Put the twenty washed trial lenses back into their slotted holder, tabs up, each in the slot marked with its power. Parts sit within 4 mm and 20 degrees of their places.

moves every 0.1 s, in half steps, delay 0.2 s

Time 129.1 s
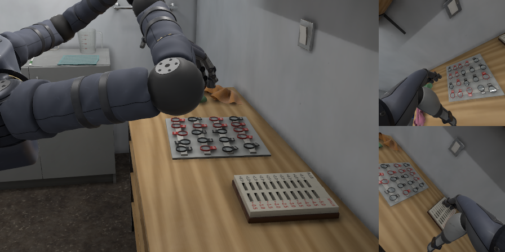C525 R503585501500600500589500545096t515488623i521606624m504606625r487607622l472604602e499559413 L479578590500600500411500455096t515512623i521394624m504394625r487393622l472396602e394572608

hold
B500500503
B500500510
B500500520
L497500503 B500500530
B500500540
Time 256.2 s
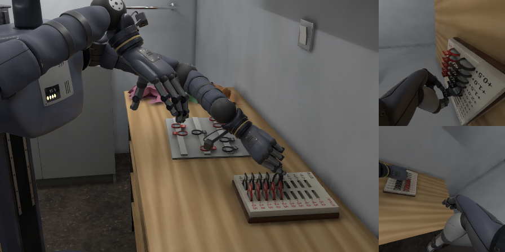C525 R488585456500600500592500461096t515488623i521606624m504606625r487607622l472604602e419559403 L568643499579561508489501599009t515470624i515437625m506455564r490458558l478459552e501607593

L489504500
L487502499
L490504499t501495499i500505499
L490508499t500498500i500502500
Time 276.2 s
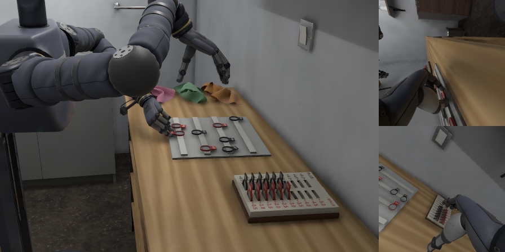C525 R513585517500600500599500512096t515488623i521606624m504606625r487607622l472604602e479559436 L489658591576564495505502600008t515471624i515438625m506457571r490460563l479461557e407593671

L511468506501496507500m500500497r500500497l500500498
L523454511500492511500m500500497r500500497l500500498
L541442518499486516500
L558436527499480521500m500500497r500499498l500499498
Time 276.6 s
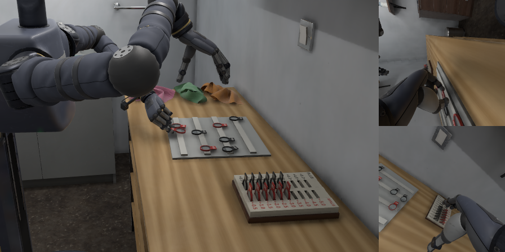C525 R513585517500600500599500512096t515488623i521606624m504606625r487607622l472604602e479559436 L492651592572569499501501600008t515470624i516437626m506456567r490460559l479460554e408589671

L569436533497474523500
L574440534497472523500
L575446535496472521500m500499499r499498499e550480490
L575450538494474520500e548480489
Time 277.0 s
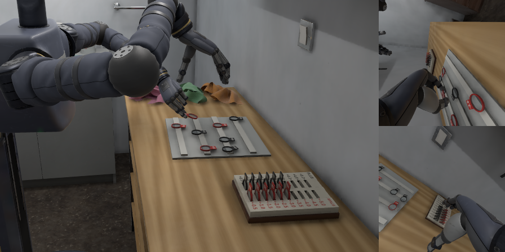C525 R513585517500600500599500512096t515488623i521606624m504606625r487607622l472604602e479559436 L506638600559580509482502598008t515470624i516437626m507456565r490459558l478459552e415586670

L575454538494474520500
L572458535494474520500
L557466528494478517500
L540478520494486514500
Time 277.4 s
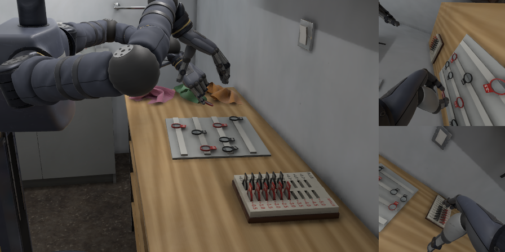C525 R513585517500600500599500512096t515488623i521606624m504606625r487607622l472604602e479559436 L520630607545588515465502594009t515470624i516437626m507455564r490458557l478459552e426582667

L520488511497492508500
hold
hold
hold
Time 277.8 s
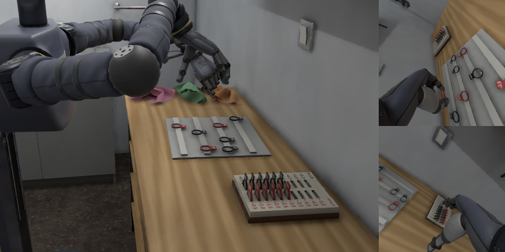C525 R513585517500600500599500512096t515488623i521606624m504606625r487607622l472604602e479559436 L525627610538591515458502591009t515470624i516437626m507455564r490458557l478459552e431582666

hold
B500500496
B500500486
B500500473
L501500496 B500500462
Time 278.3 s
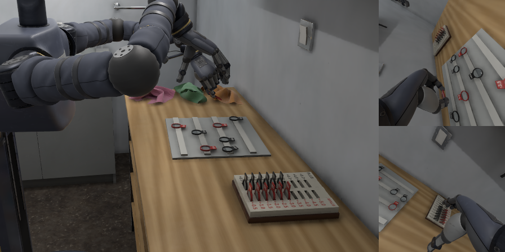C525 R513585516500600500599500511096t515488623i521606624m504606625r487607622l472604602e477559435 L525627609538591515459502591009t515470624i516437626m507455564r490458557l478459552e432582665

R500500494 B500500452
L501500496 B500500443
B500500435
R499500499 B500500429
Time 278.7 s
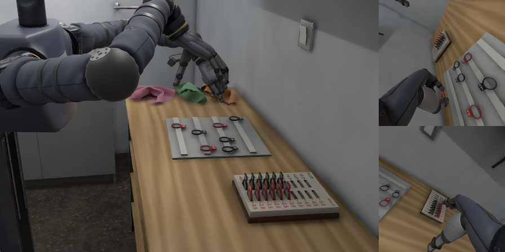C525 R509585498500600500600500496096t515488623i521606624m504606625r487607622l472604602e463559423 L535627588540591509473502596009t515470624i516437626m507455564r490458557l478459552e451582657

L499498499 B500500425
B500500422
R499500499 B500500421
L499500499 B500500422
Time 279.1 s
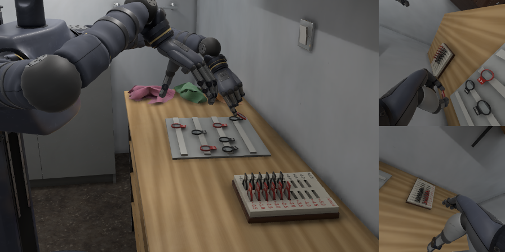C525 R500585475500600500597500477096t515488623i521606624m504606625r487607622l472604602e437559409 L543627558541591502492502600009t515470624i516437626m507455564r490458557l478459552e477582640

B500500424
L500500500 B500500429
B500500435
B500500443
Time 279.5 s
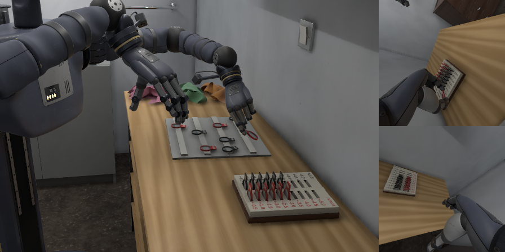C525 R484585450500600500590500456096t515488623i521606624m504606625r487607622l472604602e408559401 L545627521540591492515502599009t515470624i516437626m507455564r490458557l478459552e499582616

L500500503 B500500451
R500498503 B500500461
L500500503 B500500473
R503498503 L500498503 B500500485
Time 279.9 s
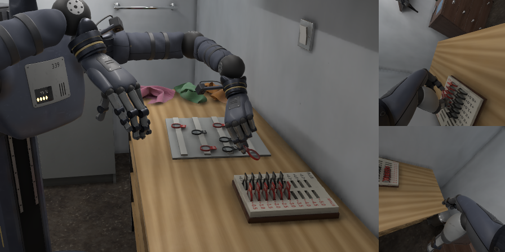C525 R468585434500600500580500440096t515488623i521606624m504606625r487607622l472604602e388559399 L540627493538591485532502595009t515470624i516437626m507455564r490458557l478459552e510582599

L503500506t502493498
R503500503 L501500504
hold
hold
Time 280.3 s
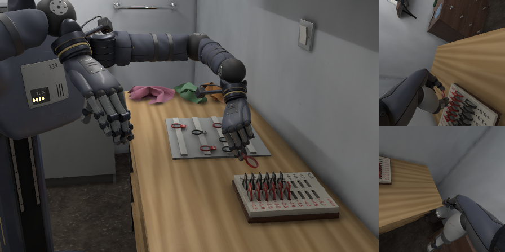C525 R465585432500600500579500438096t515488623i521606624m504606625r487607622l472604602e384559399 L540627490538591484534502594009t516470624i515437626m507455564r490458557l478459552e512582596

hold
L504486499501498504500
L514472497503494508500
L535472493504488516500
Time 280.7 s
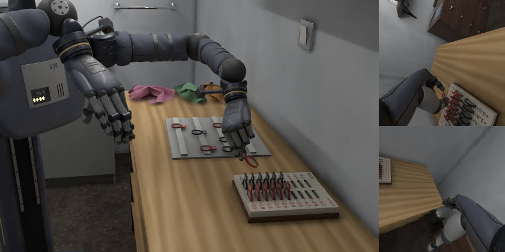C525 R466585432500600500579500438096t515488623i521606624m504606625r487607622l472604602e385559399 L539627490538591484534502594009t516470624i515437626m507455564r490458557l478459552e512581595

L554484492507480521500
L565500489506476523500
L568512489504474521500
L568524489503472523500
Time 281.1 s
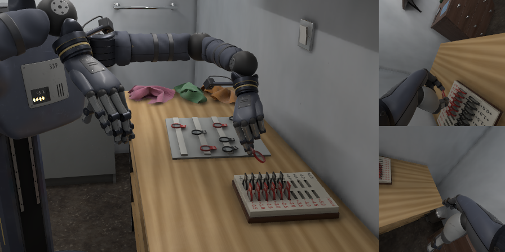C525 R466585432500600500579500438096t515488623i521606624m504606625r487607622l472604602e385559399 L550623489525596492521502598009t516470624i515437626m507455564r490458557l478459552e514580588

L568530489501472521500
L569536490500474520500
L568540492500474520500t500494499e506508443
L557540494500478517500e506510443
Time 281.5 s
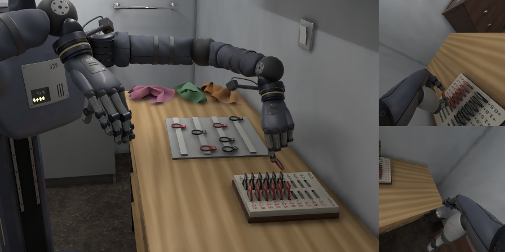C525 R466585432500600500579500438096t515488623i521606624m504606625r487607622l472604602e385559399 L562628487511599497503503600009t516470624i515437626m507455564r490458557l478459552e517583576

L542532494499484513500
L525528497499490510500
L513520499499494507500
L504510501
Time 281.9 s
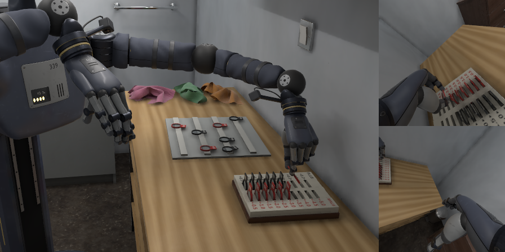C525 R466585432500600500579500438096t515488623i521606624m504606625r487607622l472604602e385559399 L573637485498600497488503599009t516470624i515437626m507455564r490458557l478459552e517586566

L501502501
hold
hold
Lt499493498
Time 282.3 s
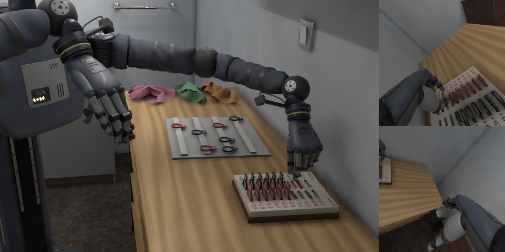C525 R466585432500600500579500438096t515488623i521606624m504606625r487607622l472604602e385559399 L573638485497600497487503599009t516470624i515437626m507455564r490458557l478459552e517587565

hold
hold
L497518500
L497536500
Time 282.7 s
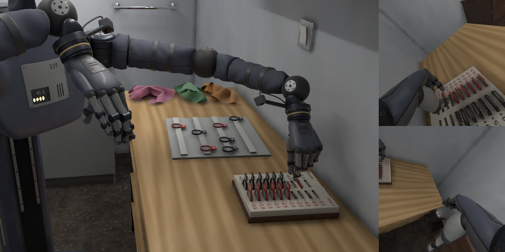C525 R466585432500600500579500438096t515488623i521606624m504606625r487607622l472604602e385559399 L573638485497600497487503599009t515470624i515437626m507455564r490458557l478459552e517587565

L500534500
L503518500
L506508500
L507502501
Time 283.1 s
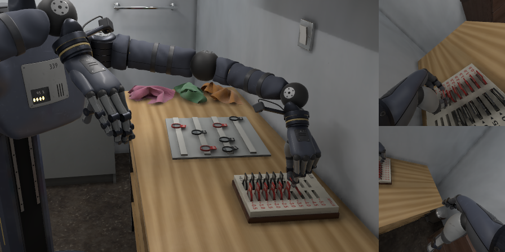C525 R466585432500600500579500438096t515488623i521606624m504606625r487607622l472604602e385559399 L574644485497600497487503599009t514470624i515437626m507455564r490458557l478459552e517590564

L513498501
L518494501
L520496503501500499500
L520500503t501495499i500505499
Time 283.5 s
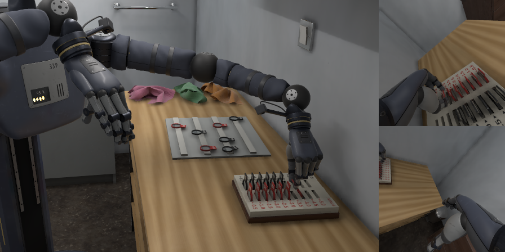C525 R466585432500600500579500438096t515488623i521606624m504606625r487607622l472604602e385559399 L576644486497600497487503599009t515470624i515437626m507455564r490458557l478459552e517590561

L520504503t500498500i500502500
L518508501t500501500i500499500
Lt500502500i500498500
Lt500503500i500497500
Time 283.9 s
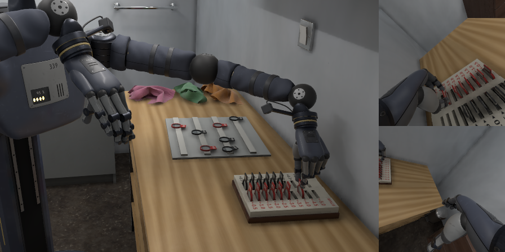C525 R466585432500600500579500438096t515488623i521606624m504606625r487607622l472604602e385559399 L581645486497600497487502599010t515471624i515436626m507455564r490458557l478459552e516590554

L500500500t500504500i500496500
Lt500503500i500496500m500500502r500500502l500500502
Lm500499504r500501504l500501504
Lm500500506l500501503
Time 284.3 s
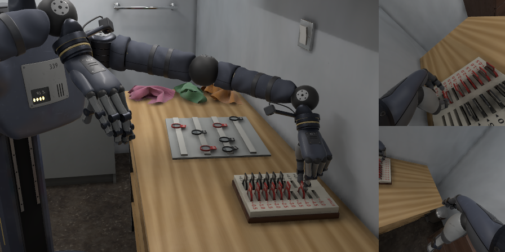C525 R466585432500600500579500438096t515488623i521606624m504606625r487607622l472604602e385559399 L581645486498600497487502599016t514475624i515432626m507455565r490458558l478459553e516590553

Lm500501504
L499490501m500500502r500500502l500500502
L499476504m500500502
L492458517500506503500r500500502
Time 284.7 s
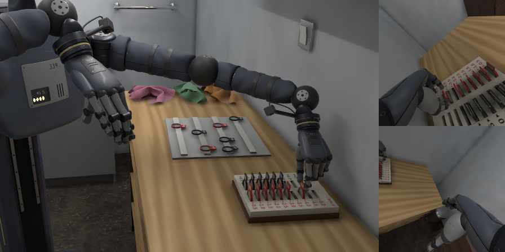C525 R466585432500600500579500438096t515488623i521606624m504606625r487607622l472604602e385559399 L581644486497600497487502599017t514475624i515431626m507456570r490459562l478460556e516590554

L482442538500512503500m500500502r500500502l501500502
L470446558499516504500m500500502r500500502
L462466575500520506500e504486583
L458486582500524508500r500501501e496494581
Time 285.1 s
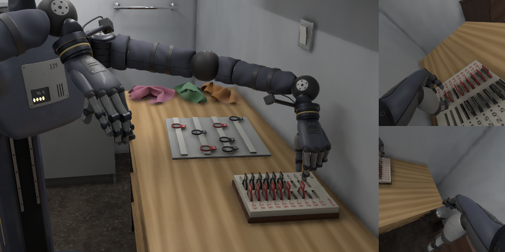C525 R466585432500600500579500438096t515488623i521606624m504606625r487607622l472604602e385559399 L577634493496600497494502600017t514475624i515431626m507456572r490459564l478460559e517586565

L458500582500526508500m499501501r500501501l500501501e491502574
L462510572500524506500e490506564
L470512558500518506500m500500501
L480510537501510504500
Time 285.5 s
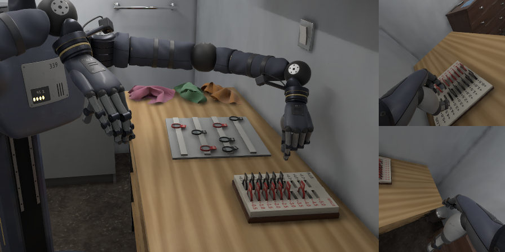C525 R466585432500600500579500438096t515488623i521606624m504606625r487607622l472604602e385559399 L568633510491600499512502599017t514475624i515431626m506457574r490460566l478461560e516586581

L492504514
hold
hold
hold
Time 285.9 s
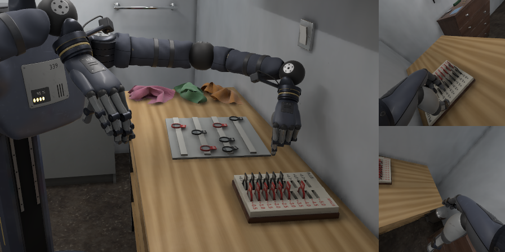C525 R466585432500600500579500438096t515488623i521606624m504606625r487607622l472604602e385559399 L566634515490599499516502599017t514475624i515431626m506456574r490460566l478461560e515586585

hold
B500500509
B500500525
R501500501 L501500504 B500500544
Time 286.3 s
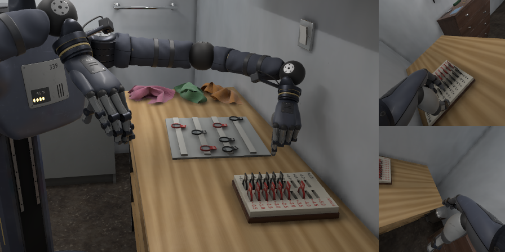C525 R466585433500600500579500439096t515488623i521606624m504606625r487607622l472604602e385559399 L566634516490599500515502599017t514475624i515431626m506456574r490460566l478461560e515586586

L503500508 B500500557
R504498507 B500500565
L499500504 B500500566
B500500563
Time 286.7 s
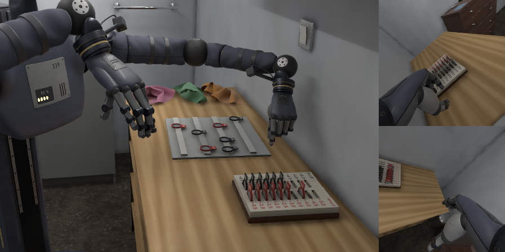C525 R479585444500600500586500450096t515488623i521606624m504606625r487607622l472604602e407559401 L567634540490599498502502600017t514475624i515431626m506456574r490460566l478461560e505586605

B500500554
L500498497 B500500540
B500500522
R499500496 L500498494
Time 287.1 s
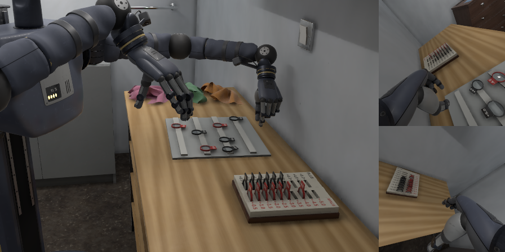C525 R493585462500600500594500466096t515488623i521606624m504606625r487607622l472604602e428559406 L562634572490599496484502599017t514475624i515431626m506456574r490460566l478461560e491586624

R496500493 L500498492500502500500
R497500494
hold
hold
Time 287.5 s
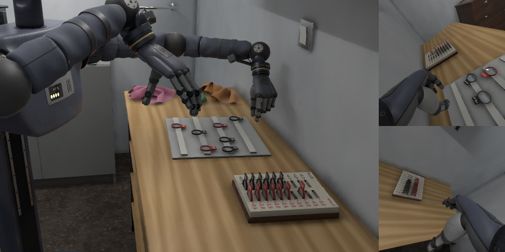C525 R494585464500600500595500468096t515488623i521606624m504606625r487607622l472604602e429559406 L561634575490599496483502599017t514475624i515431626m506456574r490460566l478461560e490586624

L486504508500502503500
L467508518499504507500
L443514531499508510500
L424520542497512514500
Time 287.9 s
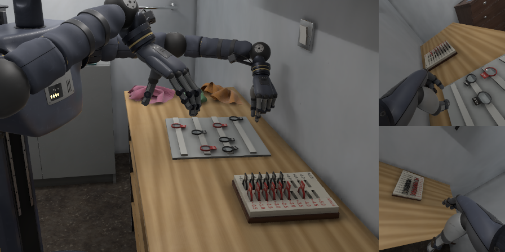C525 R494585464500600500595500468096t515488623i521606624m504606625r487607622l472604602e429559406 L558635577488599496484502599017t514475624i515431626m506456574r490460566l478461560e489587627

L415522548497512517500
L414524549499512518500
L414524547499512518500e455498545
L412524545499512518500e459492541
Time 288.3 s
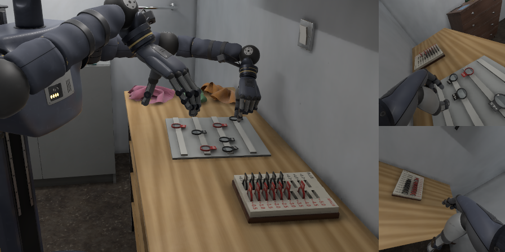C525 R494585464500600500595500468096t515488623i521606624m504606625r487607622l472604602e429559406 L540640587477597496493502600017t514475624i515431626m506456574r490460566l478461560e479588638

L414526547500512517500
L414526547500514517500
L417526547500514517500
L419526544500512517500
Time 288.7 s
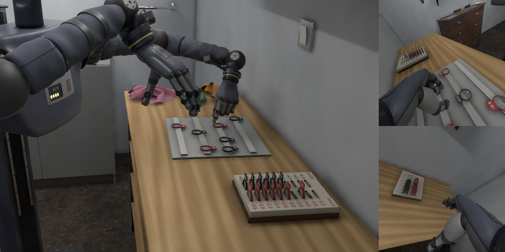C525 R494585464500600500595500468096t515488623i521606624m504606625r487607622l472604602e429559406 L521645597465594498502502600017t514475624i515431626m506456574r490460566l478461560e469587646

L431524538501510516500
L445520530501508513500
L465516518
L480512511501502504500
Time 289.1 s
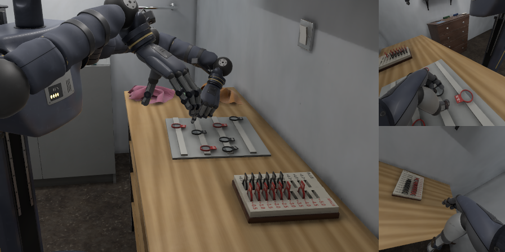C525 R494585464500600500595500468096t515488623i521606624m504606625r487607622l472604602e429559406 L507649605455590502509503600017t514475624i515431626m506456574r490460566l478461560e462586651

L490506504
hold
hold
hold
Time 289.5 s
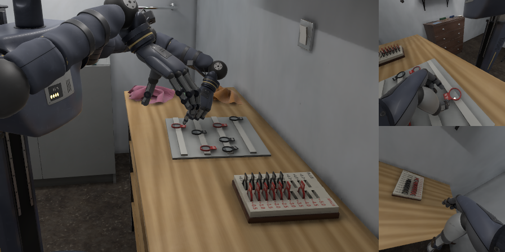C525 R494585464500600500595500468096t515488623i521606624m504606625r487607622l472604602e429559406 L503651607453588503510502599017t514475624i515431626m506456574r490460566l478461560e461586652

hold
L500518500
L501536499500502503500
L499534499
L500520500t501496500i500506499
L500506500500500497500t501495500i500507499
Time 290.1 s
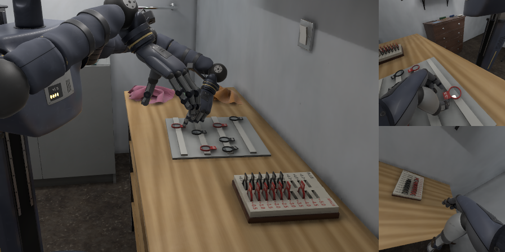C525 R494585464500600500595500468096t515488623i521606624m504606625r487607622l472604602e429559406 L503656606452588503511502599017t514475624i515431626m506456574r490460566l478461560e463588650

hold
Li500501500
Lt500496499i501504499m500500499l501500499
Lm500500497r500500497l501500497
